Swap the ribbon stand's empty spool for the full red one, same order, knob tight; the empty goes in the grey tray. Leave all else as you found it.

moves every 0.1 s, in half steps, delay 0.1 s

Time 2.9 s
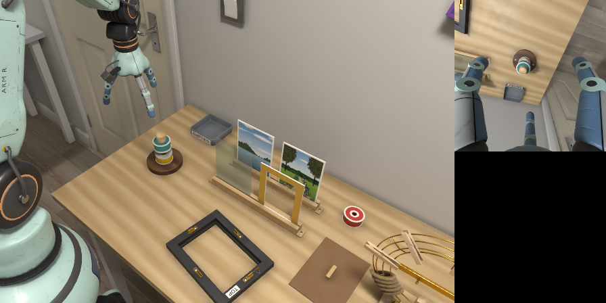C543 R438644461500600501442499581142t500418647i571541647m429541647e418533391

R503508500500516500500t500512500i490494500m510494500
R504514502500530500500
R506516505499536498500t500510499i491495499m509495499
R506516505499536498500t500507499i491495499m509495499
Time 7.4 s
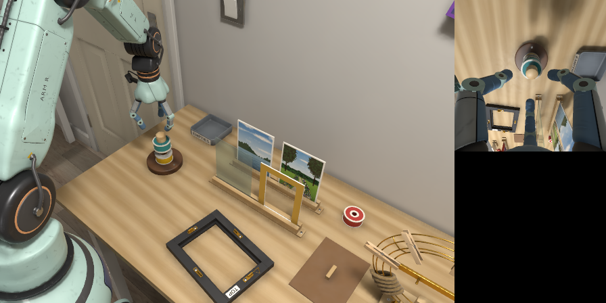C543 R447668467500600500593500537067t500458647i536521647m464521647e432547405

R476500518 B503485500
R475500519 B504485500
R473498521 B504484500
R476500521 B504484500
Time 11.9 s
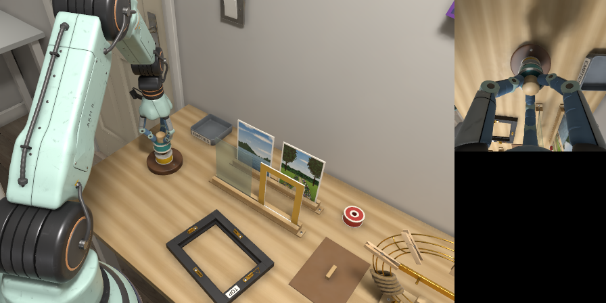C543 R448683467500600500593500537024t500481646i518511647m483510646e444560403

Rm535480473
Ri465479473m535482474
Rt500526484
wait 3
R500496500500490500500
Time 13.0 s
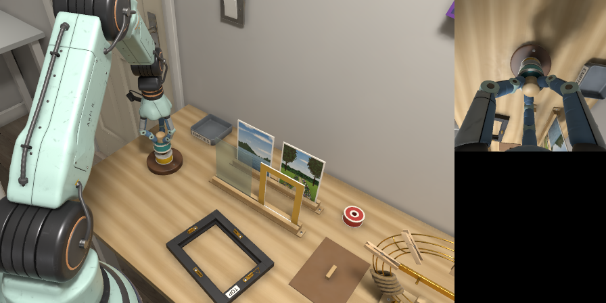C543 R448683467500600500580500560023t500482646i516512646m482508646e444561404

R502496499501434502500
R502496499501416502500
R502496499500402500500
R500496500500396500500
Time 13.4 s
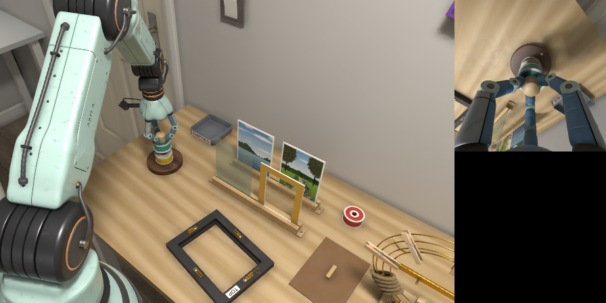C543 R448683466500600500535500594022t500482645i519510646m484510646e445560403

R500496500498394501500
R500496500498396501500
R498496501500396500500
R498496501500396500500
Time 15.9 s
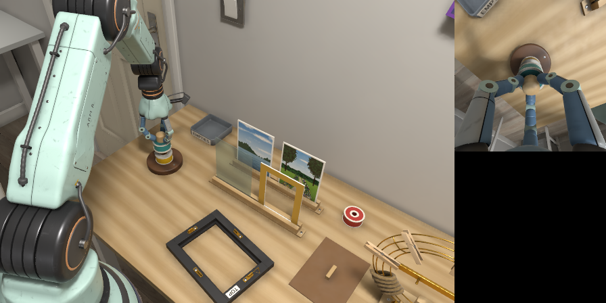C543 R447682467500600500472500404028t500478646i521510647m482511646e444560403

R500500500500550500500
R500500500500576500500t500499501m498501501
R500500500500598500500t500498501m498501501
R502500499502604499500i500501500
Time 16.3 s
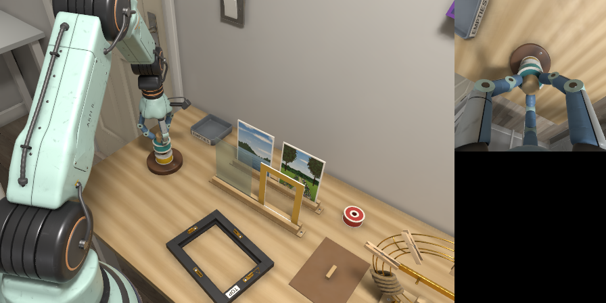C543 R447682467500600500432500427034t500476646i523512646m479513646e444560403

R502500499502608499500
R500500500500608500500m499500500
R500500500500608500500
R500500500500606500500
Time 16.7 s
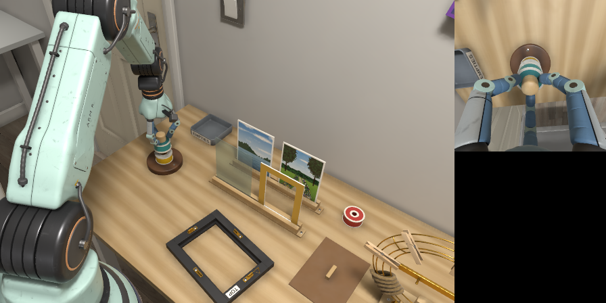C543 R448682467500600500400500500036t500475646i523513647m478513646e444560403

R500500500500608500500
R500500500500608500500
R500500500500610500500
R500498500500608500500
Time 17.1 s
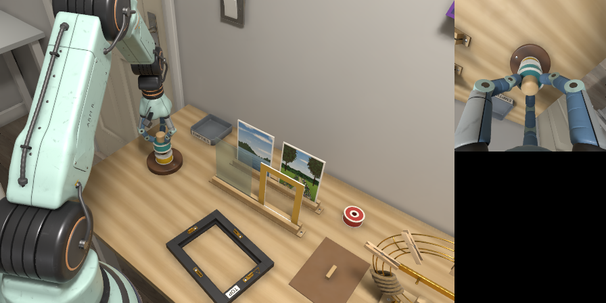C543 R448682467500600500433500574036t500475646i523513647m478513646e444560403

R500500500500606500500
R500500500502606499500
R500500500502608499500
R500498500500608500500
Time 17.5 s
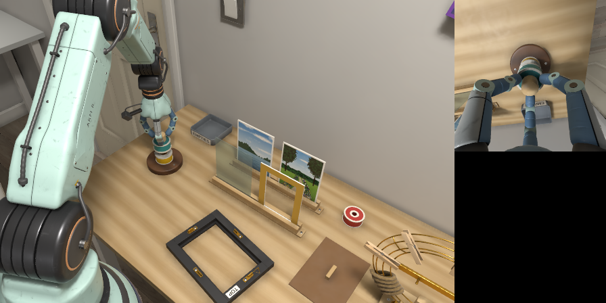C543 R448682467500600500508500600036t500475646i523513647m478513646e444560403

R500500500500610500500
R500500500502608499500
R500500500502608499500
R500500500501608502500
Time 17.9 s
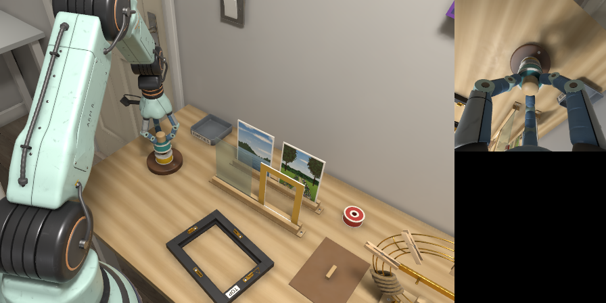C543 R448682467501600500578500562036t500475646i523513647m478513646e444560403

R500500500501608502500
R502500499500606500500
R502500499502608499500
R500500500502608499500
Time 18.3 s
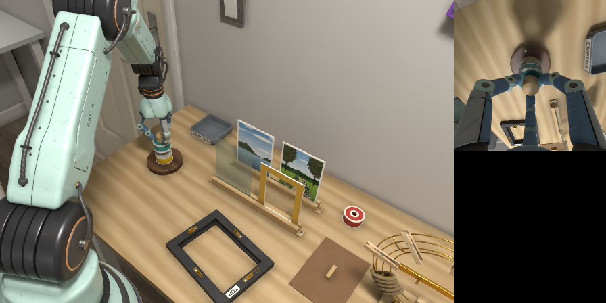C543 R448682467500600500599500484036t500475646i523513647m478513646e445560403

R500498500500600500500
R500500500500562500500
R500500500500522500500
hold
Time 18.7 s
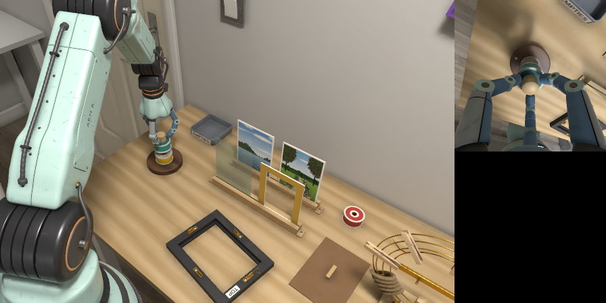C543 R448682467500600500573500432036t500475646i523513647m478513646e445560403

hold
R500500500500496500500t500504500i496498500m504498500
R500500500500494500500
R500500500500490500500t500504500i496498500m504498500
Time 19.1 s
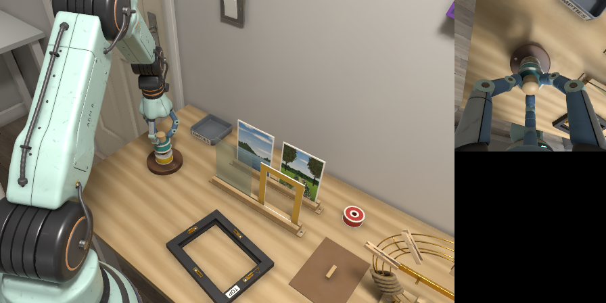C543 R448682467500600500575500433032t500476646i521512647m479512646e445560403

R500500500500484500500t500504500i496498500m504497500
R500500500500470500500t500502500i496497500m504497500
R500500500500450500500t500502499i496497498m504498498
R500500500500424500500t500509496i489493494m512494494
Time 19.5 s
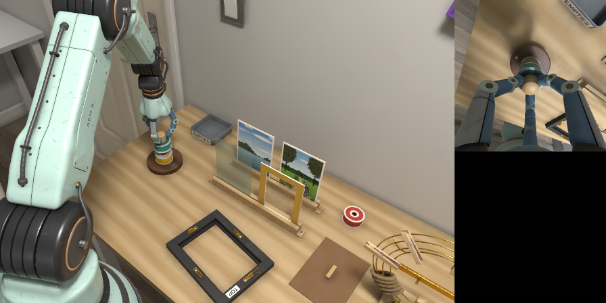C543 R448682467500600500586500449027t500479647i518511647m481510647e444560403

R500502500500404500500t500515493i481488489m520490489
R500500500499394498500t500517492i480487488m521489488
R500500500497394500500
R500500500498392501500m521490488
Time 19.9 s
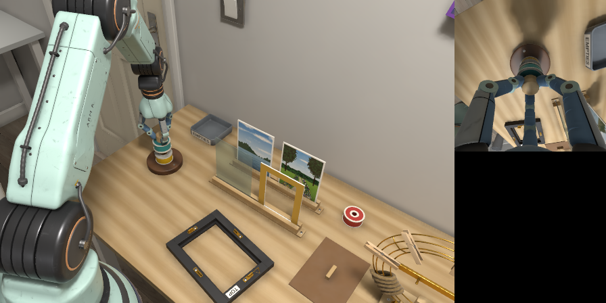C543 R448682467501600500598499519024t500480646i517510646m483509646e444560403

R500500500498390501500
R500500500500392500500
R500500500500392500500
R500500500498394501500
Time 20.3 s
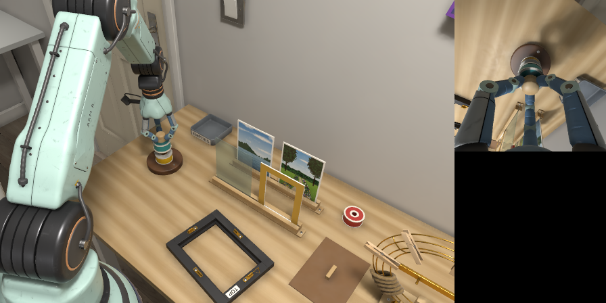C543 R448682467500600500543500590024t500481646i517510646m483509646e444560403

R498500501498392501500
R498500501500392500500
R500500500500392500500
R500500500500392500500
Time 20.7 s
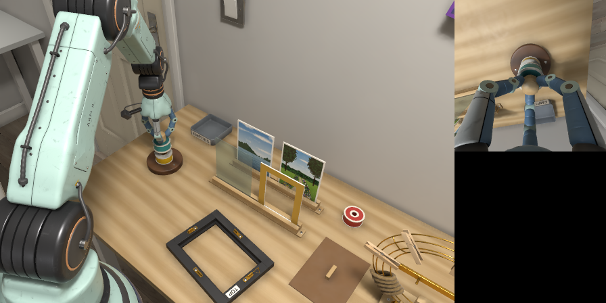C543 R448682467500600500464500593023t500481646i517510646m483509646e445560403

R499500498500392500500
R499500498498392501500
R497500500497392500500
R499500498500392500500
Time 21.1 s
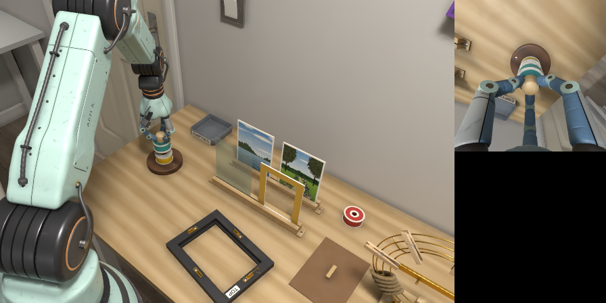C543 R448682467500600500411500546023t500481646i517510646m483509646e444560403

R499500498500392500500i481487488m522491488
R499500498500392500500
R499500498498392501500
R499500498498392501500
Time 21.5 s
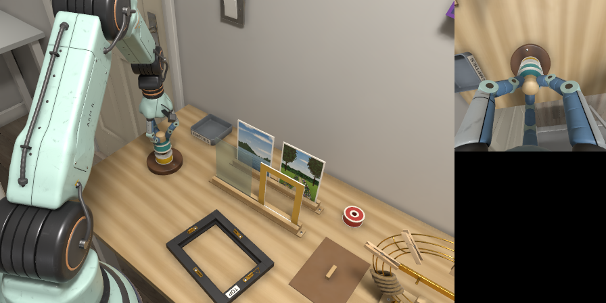C543 R448682467500600500406500466023t500480646i517510646m483509646e445560403

R499500498500392500500
R499500498500394500500
R499500498500400500500
R500500500500436500500
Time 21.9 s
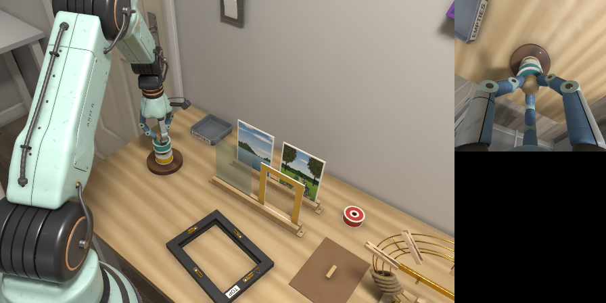C543 R448682467500600500460500408023t500480646i518510646m483509646e444560403

R500500500500478500500
hold
hold
R502500499499502498500t500508497i490493495m511495495
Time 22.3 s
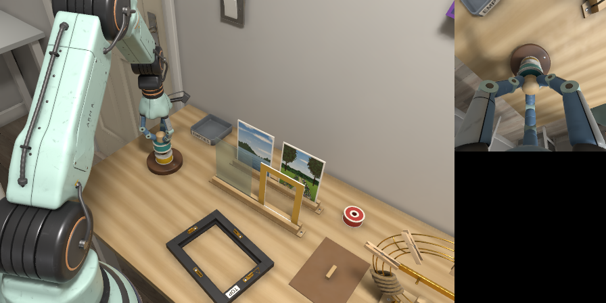C543 R448682467500600500478500403023t500481646i518510646m483510646e444560403

R502500499499506498500t500499500i499500500m500499500
R500500500500510500500t500498500i502501500m498501500
R500500500500516500500t500496500i503502500m497502500
R500500500500532500500
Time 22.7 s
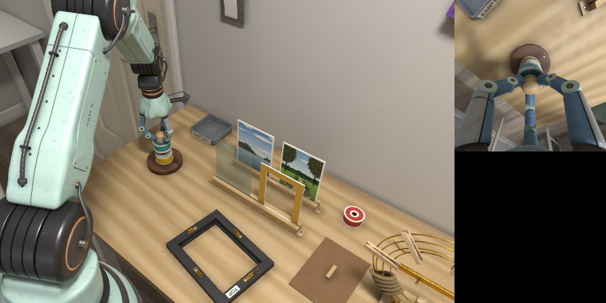C543 R448682467501600500470500405029t500477646i520511646m481511646e444560403

R500500500500550500500m498501500
R500500500500576500500i501501500m498501500
R500500500500598500500t500499500i501501500m498501500
R500500500500606500500
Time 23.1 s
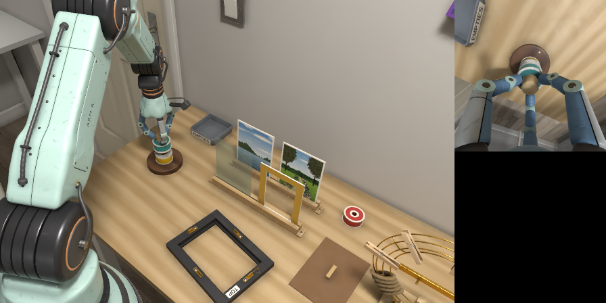C543 R448682467500600500425500434033t500475646i522512646m479512646e444560403

R500500500502608499500t500499500
R500500500502606499500
R500500500500608500500
R500500500500608500500
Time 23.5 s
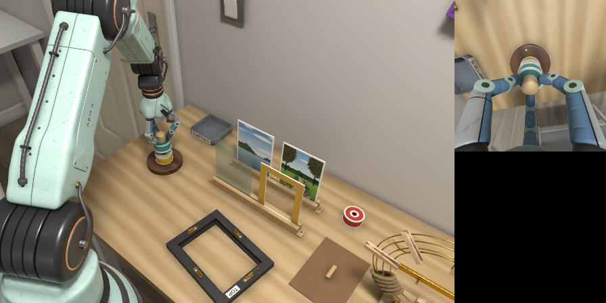C543 R448682467500600500402500521035t500475646i522513647m478513646e444560403

R500500500500610500500
R500500500502606499500
R500500500502608499500
R500500500500608500500
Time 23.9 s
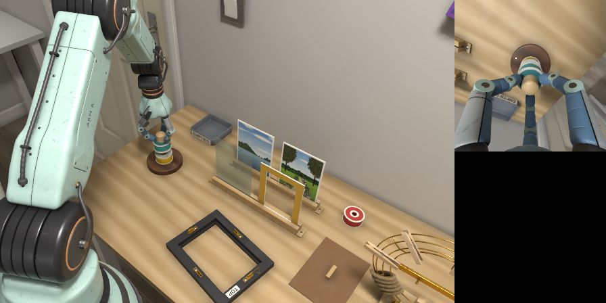C543 R448682467500600500440500580035t500475646i522513647m478513646e444560403

R500500500500608500500
R500502500500606500500
R500500500500608500500
R502500499502608499500
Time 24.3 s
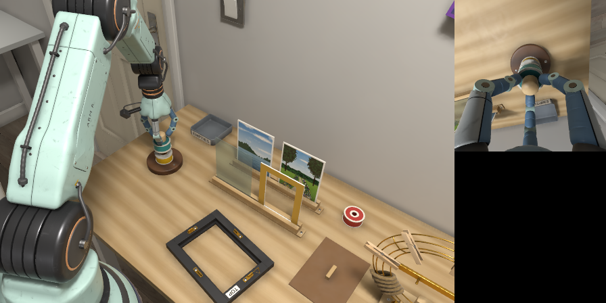C543 R448682467500600499518501598035t500475646i522513647m478513646e444560403

R500500500502608499500
R500500500500606500500
R500500500500608500500
R500500500502610499500
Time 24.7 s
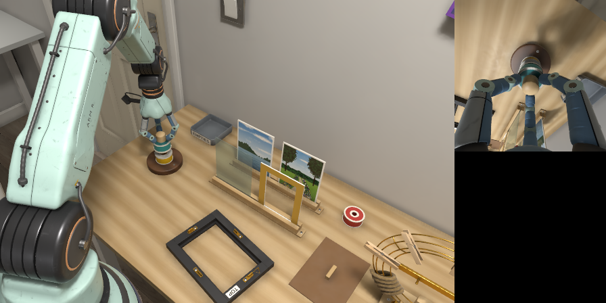C543 R448682467500600499584500553035t500475646i522513647m478513646e444560403

R500500500502608499500
R500500500500606500500
R500500500500608500500
R500500500502606499500
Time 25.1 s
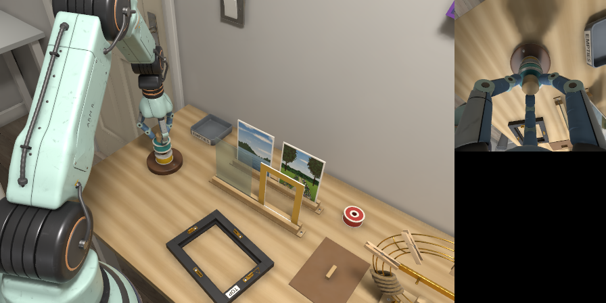C543 R448682467500600499597500474035t500475646i522513647m478513646e444560403

R500500500502600499500
R500500500500562500500
R500500500500522500500
hold
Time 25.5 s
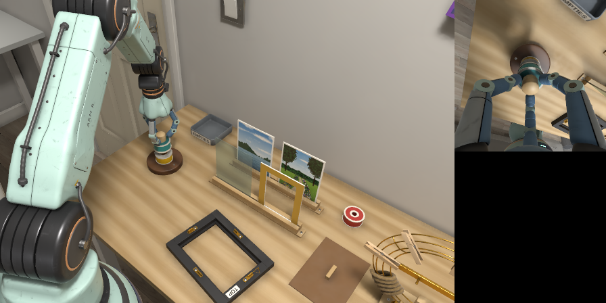C543 R448682467500600500573500432035t500475646i522513647m478513646e445560403

hold
R500500500500496500500t500504500i496498500m504498500
R500500500500492500500
R500500500500490500500t500504500i496498500m504498500
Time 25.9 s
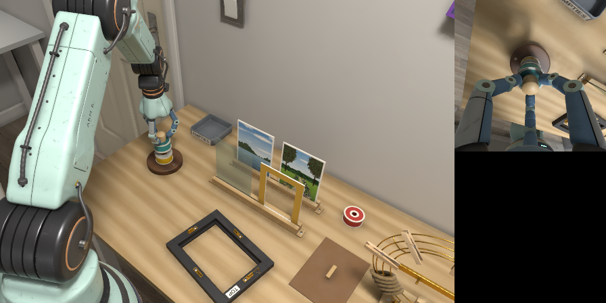C543 R448682467500600500575500434030t500477646i520512647m480511646e444560403

R499500498500484500500t500504500i496497500m504498500
R499500498500468500500t500499500i499499500m501500500
R500500500500450500500t500506497i491495495m508495496
R500500500500424500500t500512494i483490490m516491491
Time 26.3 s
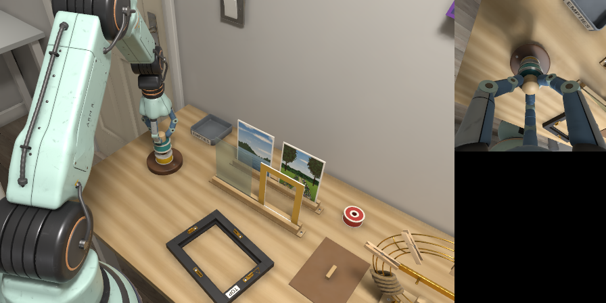C543 R448682467500600500589500454027t500478646i518511647m482510647e444560403

R500500500500402500500t500517492i479486487m521488488
R500500500498396501500m520490489
R500500500498394501500
R500500500500390500500
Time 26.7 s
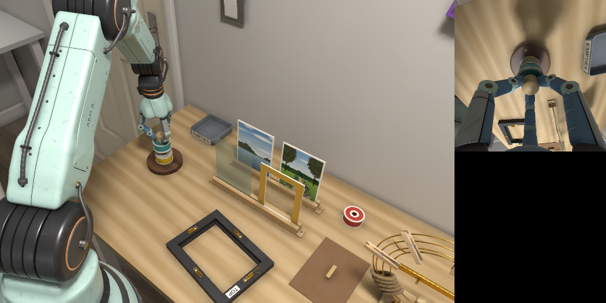C543 R448682467500600500596500528024t500480646i517511646m483509646e445560403

R500500500500390500500
R499500498498394501500
R499500498498394501500
R499500498500392500500
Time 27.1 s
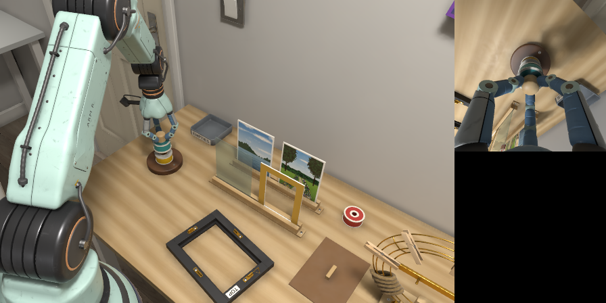C543 R448682467500600500544500590024t500480645i517511646m483509646e444560403

R499500498500390500500
R499500498498390501500i481485488
R499500498498394501500
R499500498498394501500
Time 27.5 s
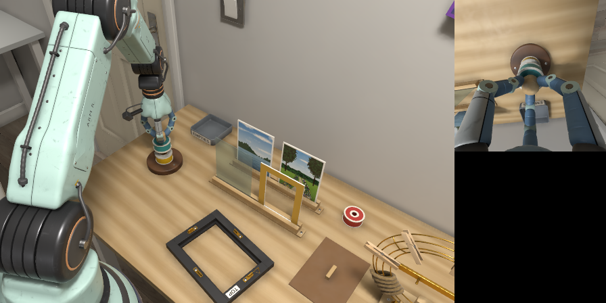C543 R448682467500600500463500593024t500480646i517511646m483510646e445560403

R499500498499392498500
R499500498499392498500
R499500498498392501500
R500500497498392501500
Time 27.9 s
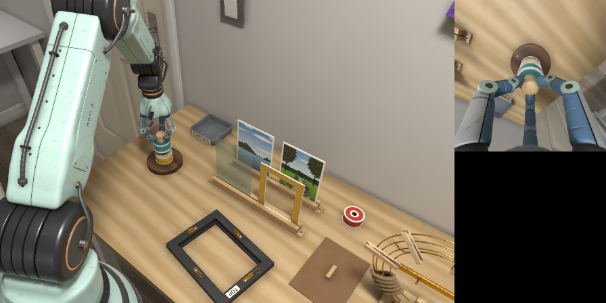C543 R448682467500600500407500536024t500480646i517510646m483509646e444560403

R500500497498392501500
R499500498499390498500
R500500497500394500500
R500500497498394501500
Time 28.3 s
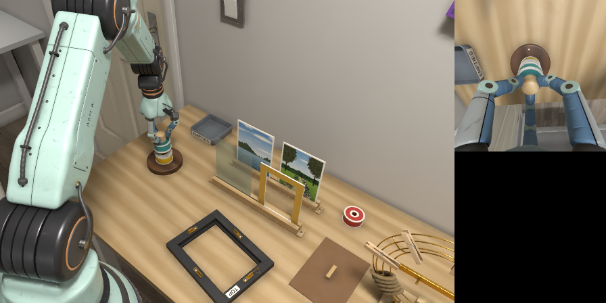C543 R448682467500600500415500448024t500480646i517510646m483509646e444560403

R502500499497392500500
R502500499499390498500
R502500499500398500500
R502500499500438500500
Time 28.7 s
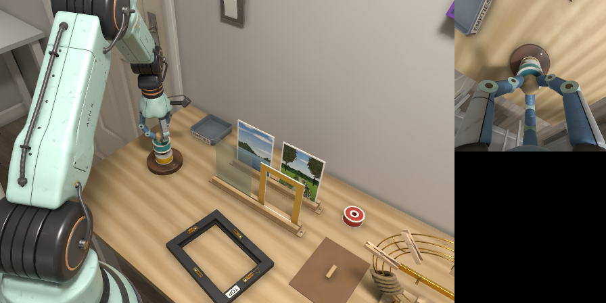C543 R448682467500600500468500405024t500480646i517510646m483509646e444560403

R500500500500478500500
hold
Rt500513494i484487490m517493491
Rt500510496i488490493m513494494
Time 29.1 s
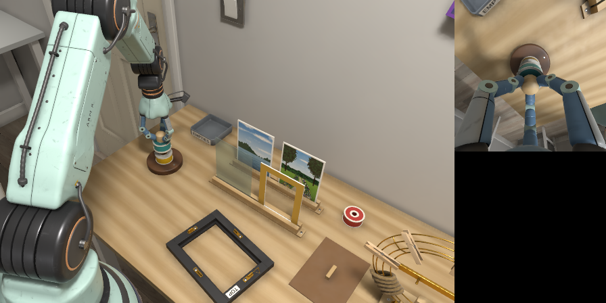C543 R448682467500600500478500402024t500480646i517510646m484510646e444560403

R502500499500502500500t500503499i496496498m504498498
R502500499500506500500t500499500i501501500m499500500
R502500499500510500500t500497500i502502500m497501500
R500500500500516500500i502502500m497501500
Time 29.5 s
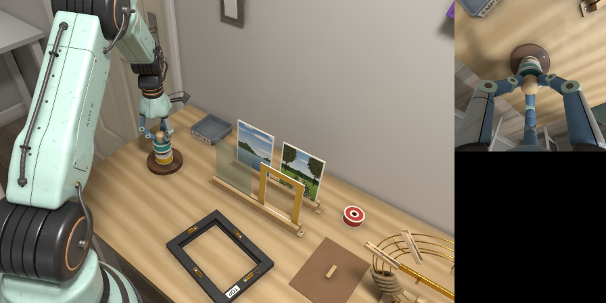C543 R448681467500600500474500404028t500477646i519511646m482510646e444560403

R500500500500532500500
R500500500500550500500
R500500500500574500500t500499500i502501500m498501500
R500500500500598500500m498502500
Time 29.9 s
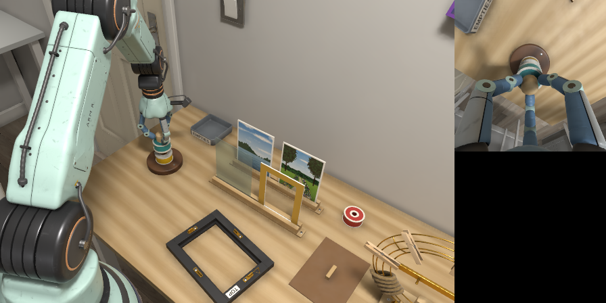C543 R448681467500600500439500421032t500476646i521512646m479511646e445560403

R500500500500606500500t500498500
R500500500499606498500
R500500500499608498500i501500500
R500500500502608499500
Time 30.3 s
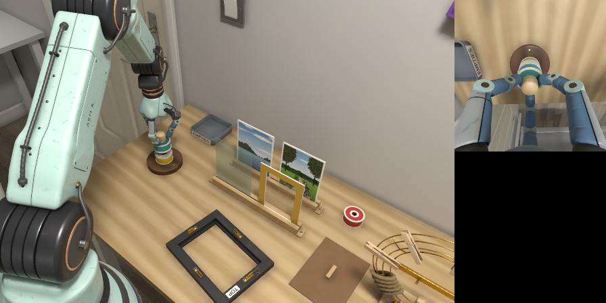C543 R448681466500600499401500490035t500474646i522513646m478513646e444560403

R500500500502608499500
R500500500500606500500
R500500500500606500500
R500500500500610500500
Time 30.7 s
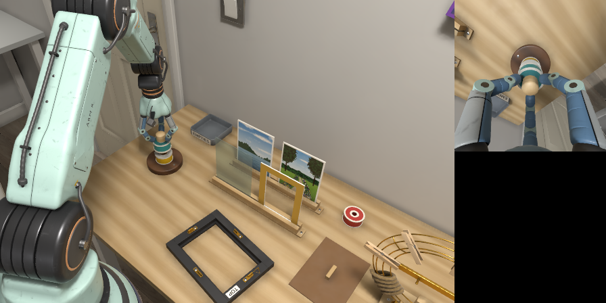C543 R448681467500600500425500566036t500474646i523513646m478513646e444560403

R500500500502608499500
R500500500502608499500
R500500500500606500500
R500500500500608500500
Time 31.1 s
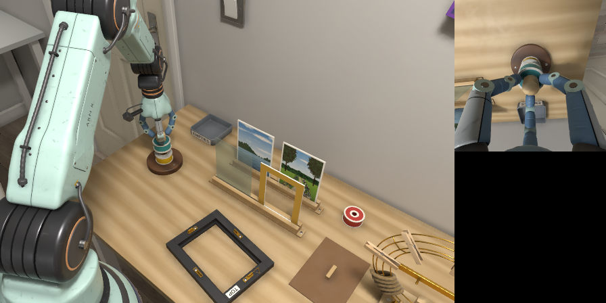C543 R448681467500600500497500600036t500474646i523513646m478513646e444560403

R500500500502608499500
R500500500502608499500
R500500500500610500500
R500500500500608500500
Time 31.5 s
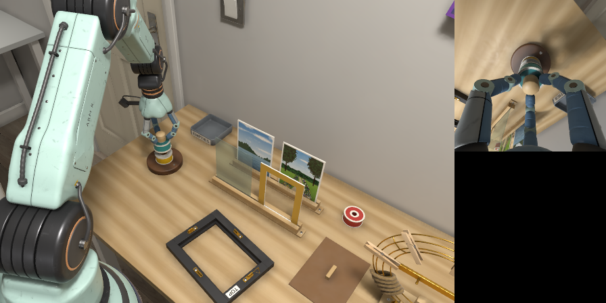C543 R448681466500600499579500562036t500474646i523513646m478513646e444560403

R500500500502606499500
R500500500502608499500
R500500500502608499500
R500500500502608499500
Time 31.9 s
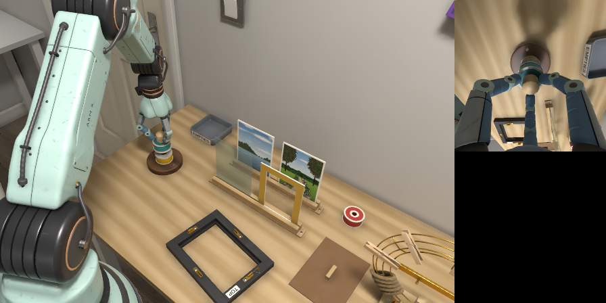C543 R448681467500600500600500494036t500474646i523513646m478513646e444560403

R500500500500606500500
R500500500500600500500
R500500500502564499500
R500500500502522499500
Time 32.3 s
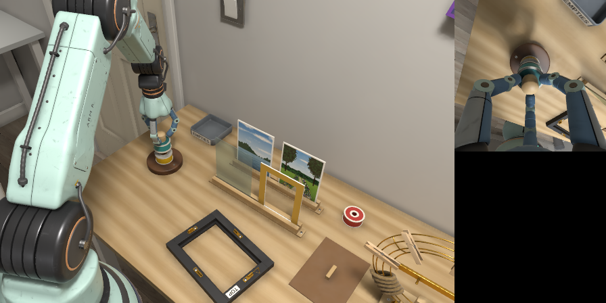C543 R448681467500600500574500432036t500474646i523513646m478513646e444560403

hold
hold
R500502500498496501500t500504500i496498500m503498500
R498502501498494501500
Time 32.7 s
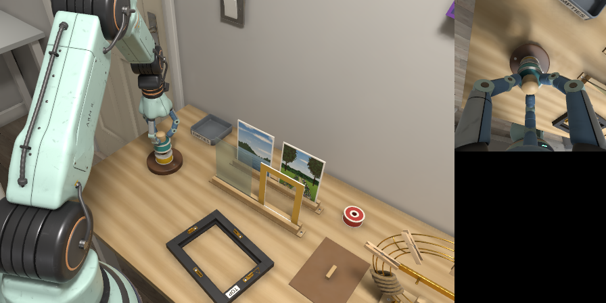C543 R448682467500600500574500433034t500475646i522513646m478513646e444560403

R498500501500490500500t500504500i496498500
R500498500500484500500t500504500i496498500m503498500
R500500500500470500500i501500500m503498501
R500500500501450502500t500499501i501500500m503498501
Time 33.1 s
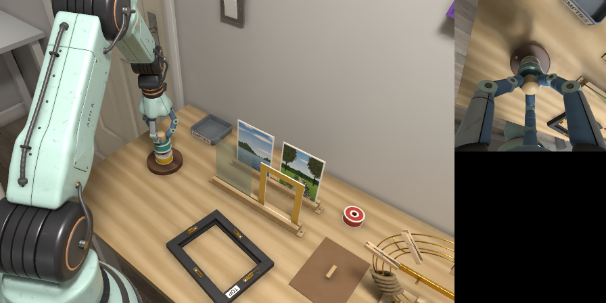C543 R448681467500600500583500444027t500479647i519512647m481511646e444560403

R500500500501424502500t500503499i495497498m503499499
R502500499500402500500t500510496i486492494m512494494
R500500500500394500500t500516493i479487489m519490489
R500500500498394501500t500517491i478487487m521489487
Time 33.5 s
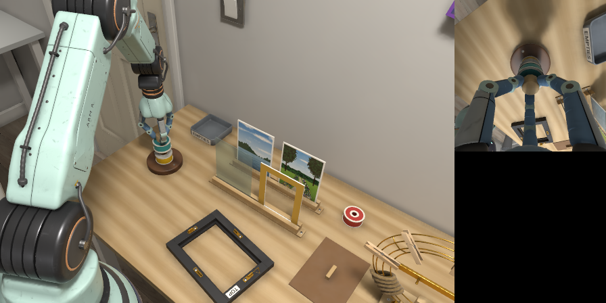C543 R448682467500600500600500508024t500480646i517511646m482509646e444560403

R500498500498392501500t500516492
R500498500500392500500
R500498500500392500500i480486488
R500498500500392500500m521490488
